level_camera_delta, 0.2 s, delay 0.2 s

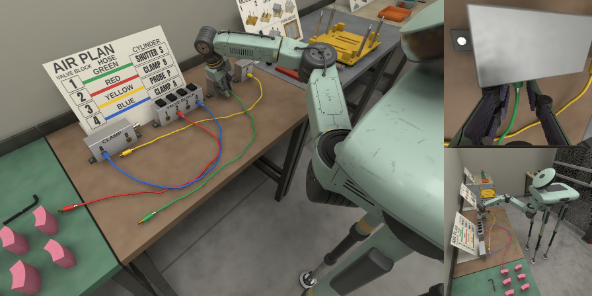R 8 569 854, 28 93 24, 67 -37 65, 24. Base. Camera 608, -2 74 67, 100 2 0

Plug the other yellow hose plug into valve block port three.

R488469492500499500500
